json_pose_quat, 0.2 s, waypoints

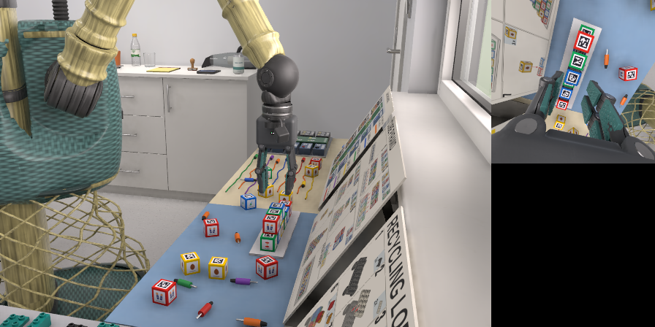R 479 -648 814, 0 -1 -100, -86 52 -1, 44. Base. Camera 111 -1584 1168, 29 91 -29, 95 -30 0
{"arm": {"position": [0.479, -0.648, 0.814], "rotation": [0.001, 0.492, -0.870, 0.004], "gripper": 0.044}, "base": [0.000, 0.000, 0.000]}

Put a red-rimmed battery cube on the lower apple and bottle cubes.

{"arm": {"position": [0.453, -0.635, 0.831], "rotation": [0.001, 0.530, -0.848, 0.004]}}
